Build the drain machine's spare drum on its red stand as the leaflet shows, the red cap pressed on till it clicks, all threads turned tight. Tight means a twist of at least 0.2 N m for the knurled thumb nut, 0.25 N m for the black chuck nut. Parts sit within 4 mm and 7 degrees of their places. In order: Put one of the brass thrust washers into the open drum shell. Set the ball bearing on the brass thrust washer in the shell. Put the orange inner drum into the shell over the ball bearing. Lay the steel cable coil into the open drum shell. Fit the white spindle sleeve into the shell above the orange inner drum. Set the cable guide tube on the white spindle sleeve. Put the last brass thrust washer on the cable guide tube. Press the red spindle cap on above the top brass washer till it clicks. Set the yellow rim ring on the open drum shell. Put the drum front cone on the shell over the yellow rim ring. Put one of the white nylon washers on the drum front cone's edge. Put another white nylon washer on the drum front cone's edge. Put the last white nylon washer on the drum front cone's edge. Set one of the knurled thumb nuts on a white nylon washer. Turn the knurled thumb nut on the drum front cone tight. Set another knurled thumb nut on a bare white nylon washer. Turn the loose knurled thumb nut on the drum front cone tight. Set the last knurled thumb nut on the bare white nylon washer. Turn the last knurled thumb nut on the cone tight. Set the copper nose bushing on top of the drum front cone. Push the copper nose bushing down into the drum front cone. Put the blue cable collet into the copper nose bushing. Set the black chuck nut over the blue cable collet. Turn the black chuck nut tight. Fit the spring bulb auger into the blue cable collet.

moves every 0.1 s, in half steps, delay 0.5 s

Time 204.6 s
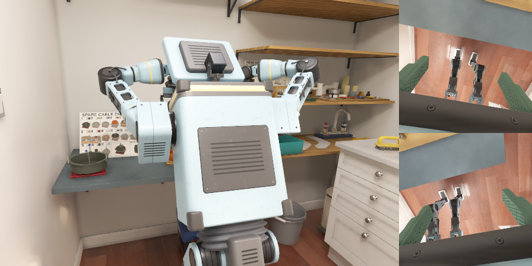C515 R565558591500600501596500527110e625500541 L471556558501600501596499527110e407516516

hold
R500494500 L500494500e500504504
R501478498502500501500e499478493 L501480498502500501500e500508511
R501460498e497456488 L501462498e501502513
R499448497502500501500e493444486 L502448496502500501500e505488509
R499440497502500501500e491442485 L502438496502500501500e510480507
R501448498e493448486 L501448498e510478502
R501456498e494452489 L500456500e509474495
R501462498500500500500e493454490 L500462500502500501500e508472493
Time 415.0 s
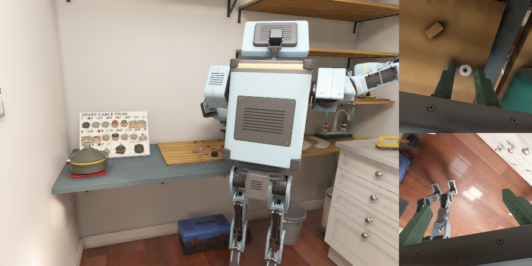C515 R697563592500600501592500462110e721493520 L557636710500600500596500529023e517563647

hold
hold
L502500500
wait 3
L498482499
L492464494
L474448479500496500500e437480497
L456444463500494500500
L436448448498492500500
L422458434498492499500
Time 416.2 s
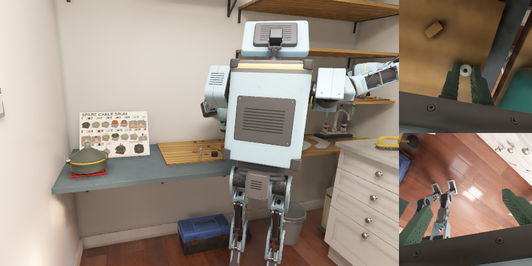C515 R697563592500600501592500462110e721493520 L557636710500600500596500529018e517563647

L415470430498490499500
L413478428498490500500
L412484427498490500500
L412486427498488499500
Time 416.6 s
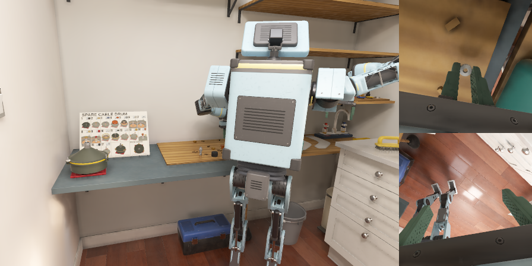C515 R698563592500600501592500462110e721493520 L552626706500600501595500531018e505560646

L412488427498488499500
L412488427498488500500
L414488426500488500500
L415490428500488500500
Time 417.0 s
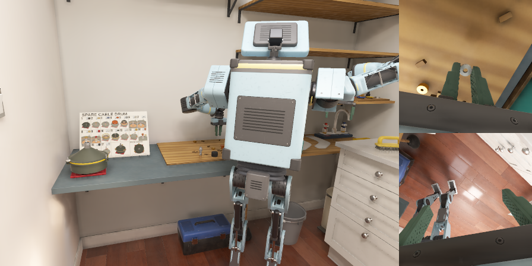C515 R697563592500600501592500462110e721493520 L535619692500600501593500537018e482555636

L413490428498486500500
L413488428498486499500
L415488430498488499500
L415488428500488500500e483408438
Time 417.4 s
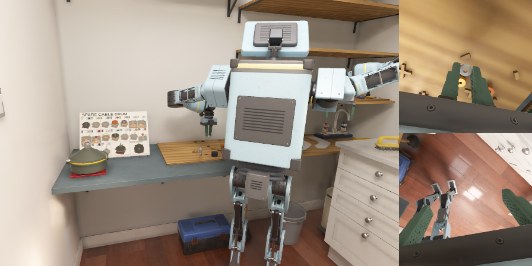C515 R697563592500600501592500462110e721493520 L516616676500600500589500545018e463545623

L413488428500486500500
L413488428500486500500
L413488428498486500500
L415488430500486500500
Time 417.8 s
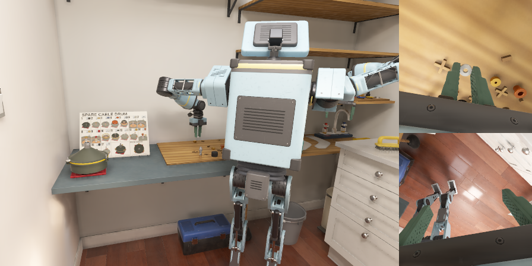C515 R697563592500600501592500462110e721493520 L498613661500600500585500553018e452524609

L413488430500486500500
L413488428500486500500e507456445
L413488428498486500500e507466443
L415488428500488500500e507476443
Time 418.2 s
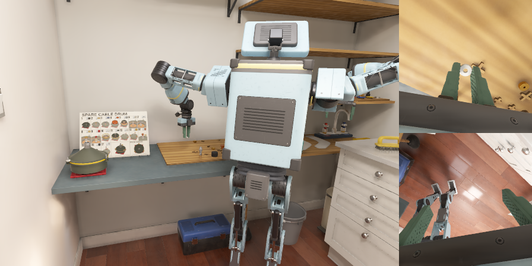C515 R697563592500600501592500462110e721493520 L479611645500600500579500561018e450505595

L413490428500488500500e505482443
L415488430500486500500e502492440
L413488428498486500500e501500438
L415490430499488502500e504508439
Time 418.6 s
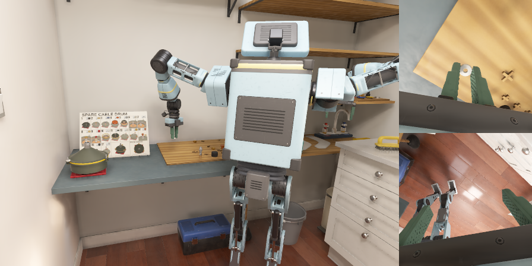C515 R697563592500600501592500462110e721493520 L460608630500600500572500569018e451492584

L415490430500488502500e502512442
L415488428500488500500e501516444
L413488430500488500500e499522447
L413490428498490500500
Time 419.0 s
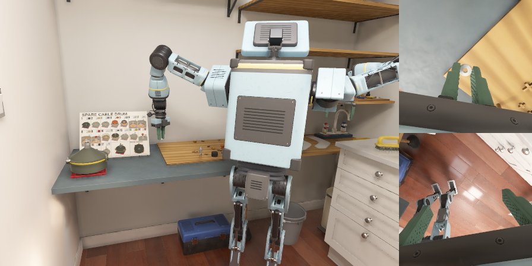C515 R697563592500600501592500462110e721492520 L442606615501600501565499576018e452488571

L413490428498490500500
L413490430498490500500
L413492430500490502500
L413494428500490502500
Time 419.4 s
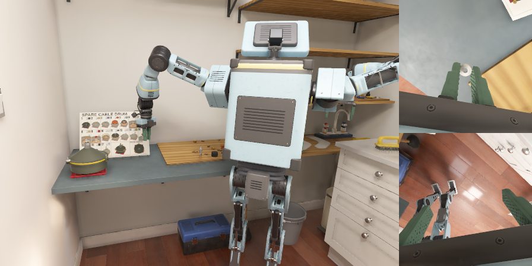C515 R697563592500600501592500462110e721492520 L423603599500600501558499582018e453491558

L413500428499490502500
L416510432498490500500
L427524444
L442534456499496502500
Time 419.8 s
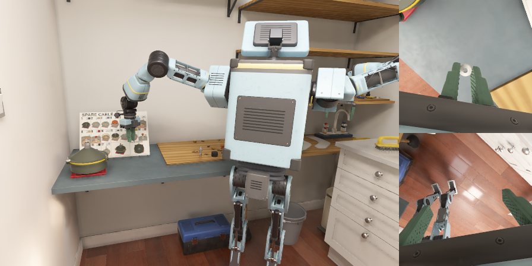C515 R697563592500600501592500462110e721492520 L404601584501600500551500586018e452498549

L465534475
L485530489
L496518499
hold
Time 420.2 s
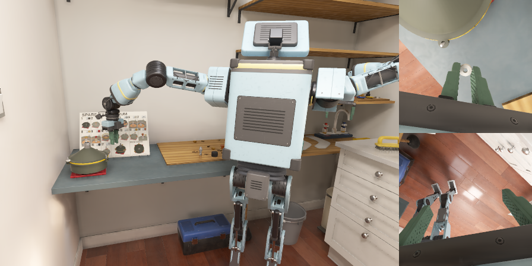C515 R697563592500600501592500462110e721492520 L386601568501600500544499590018e450510546

hold
hold
L504502499
L507504496
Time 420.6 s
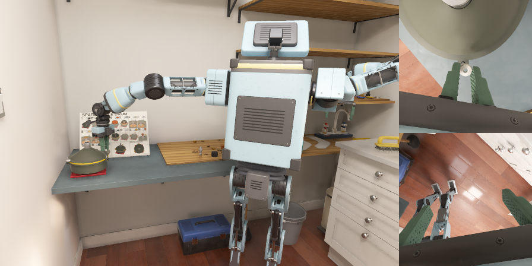C515 R697563592500600501592500462110e721492520 L378609562500600500543500591018e447523550

L509506494
L507508494
L505510497
L504510499
L502510500
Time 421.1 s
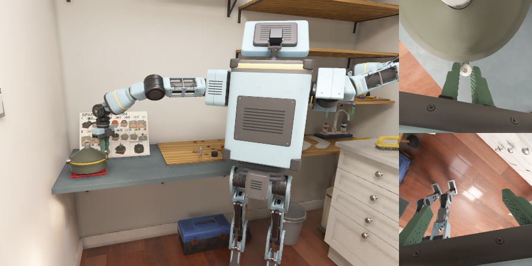C515 R697563592500600501592500462110e721492520 L378610562500600500543500590018e447524549

L502512500
L500512500
L500510500
L500510500
